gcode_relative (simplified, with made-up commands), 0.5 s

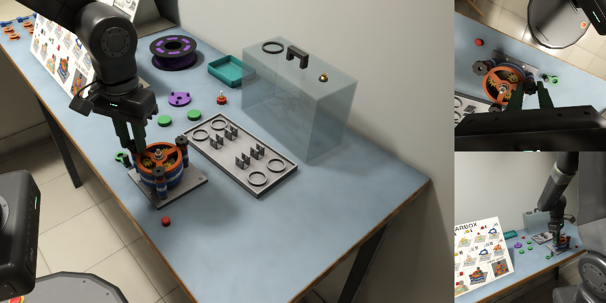R 394 35 87, 0 0 -100, -76 65 0, 25. Base. Camera 407 -542 567, 22 70 -68, 95 -31 -1

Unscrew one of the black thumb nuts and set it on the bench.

G91 G1 X-0.7 Y0.4 Z-0.2 A-0.1 B-0.1 C52.4 S0.1
